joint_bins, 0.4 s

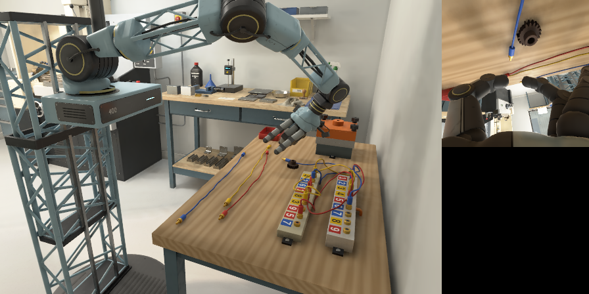R joints 0 73 48 75 153 -76 -21, 638 369 950, -54 5 -84, -35 -92 17, 24, tips 0 -25 158, 30 125 157, 0 23 160, -30 125 157. Torso joints 650. Base. Camera 775 -762 1350, -32 88 -35, 94 34 0

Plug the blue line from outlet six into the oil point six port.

145 145 148 134 108 143 162 40 128 128 128 128 128 128 128 128 128 128 128 128 128 128 128 128
